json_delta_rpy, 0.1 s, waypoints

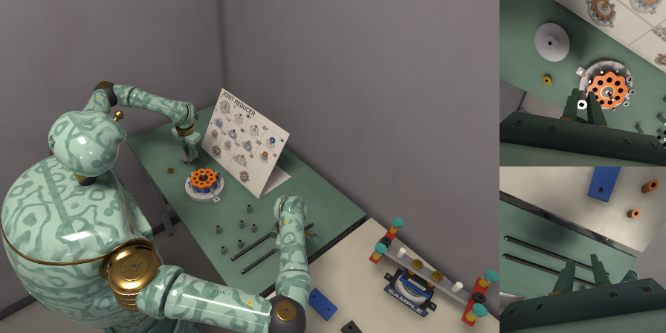R 468 -281 115, 0 0 -100, -81 -59 0, 30. L 440 272 134, 0 0 -100, 32 -95 0, 17. Base. Camera 80 -624 1002, 42 57 -71, 80 -60 0

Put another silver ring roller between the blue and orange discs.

{"right": {"position": {"x": 0.1, "y": 0.1, "z": 0.3}, "rotation": {"roll": 0.0, "pitch": 0.0, "yaw": -0.3}}, "left": {"position": {"x": 3.2, "y": -2.4, "z": 4.0}, "rotation": {"roll": 0.2, "pitch": 0.1, "yaw": -0.2}, "grip": 0.00}, "base": {"forward": 0.0, "left": -0.3, "turn_left": 0.0}}
